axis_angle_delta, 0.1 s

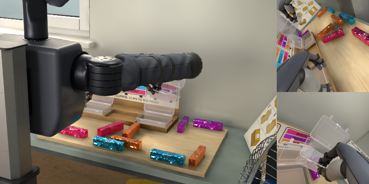R 581 -197 200, 29 -22 -93, 74 -57 37, 0, tips 15 39 124, 23 51 126, 6 53 125, -10 42 56, -22 41 51. L 551 151 115, 0 0 -100, 0 100 0, 45, tips 15 -17 125, 24 -77 126, 7 -76 126, -10 -40 66, -21 -39 60. Base. Camera -897 -731 701, 88 36 -31, 39 -92 4

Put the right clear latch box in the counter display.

right position: -0.1 6.3 1.7; rotation: 0.00 0.00 1.00 13.0; thumb: 0.3 1.9 -0.8; index: -0.2 -1.0 -0.4; middle: -0.1 -0.7 -0.3; ring: 0.0 -0.1 0.0; little: 0.1 -0.1 0.1
left position: 0.0 0.0 0.0; gripper: 4.4; thumb: 0.0 0.0 0.0; index: 0.0 0.0 0.0; middle: 0.0 0.0 0.0; ring: 0.0 0.0 -0.1; little: 0.0 0.0 0.0
base: 0.0 0.0 0.0
